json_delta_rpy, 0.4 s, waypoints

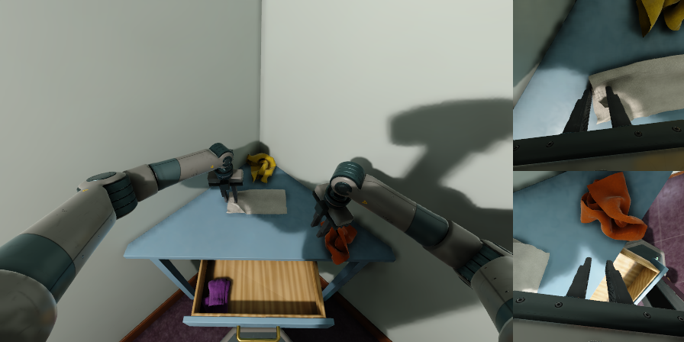R 474 -207 912, -3 8 -100, -95 -32 0, 29. L 662 108 813, 0 -5 -100, -2 -100 5, 30. Base. Head 0 49. Camera 134 0 1597, 66 0 -75, 0 -100 0

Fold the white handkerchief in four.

{"right": {"position": {"x": 0.3, "y": 0.0, "z": 0.0}}, "left": {"position": {"x": -0.8, "y": -8.5, "z": -1.3}, "rotation": {"roll": -0.3, "pitch": 0.1, "yaw": -0.5}, "grip": 0.12}, "base": {"forward": 0.1, "left": -0.1, "turn_left": 0.0}}
